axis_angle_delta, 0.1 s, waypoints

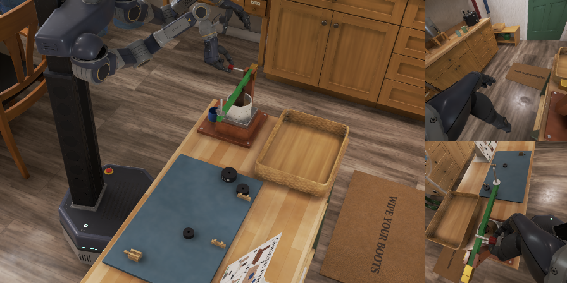R 531 74 282, 68 20 -71, -23 -86 -46, 8, tips 15 30 124, 15 60 126, 7 45 63, -10 43 56, -22 42 51. L 524 349 291, 17 -27 -95, -82 -57 1, 96, tips 15 12 123, 21 -106 124, 4 -106 125, -13 -107 122, -28 -104 102. Base. Camera 695 -1633 1450, -9 73 -68, 99 15 3

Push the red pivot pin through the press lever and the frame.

right position: -1.9 5.8 -3.0; rotation: 0.94 0.08 0.33 0.5; gripper: 0.0; thumb: 0.1 0.8 -0.2; index: 0.2 -1.0 -0.3; middle: 0.0 0.0 0.0; ring: 0.0 0.0 0.0; little: 0.0 0.0 0.0
left position: 0.0 -0.1 0.0; rotation: 0.31 -0.10 -0.95 0.5
base: 0.0 0.1 0.0
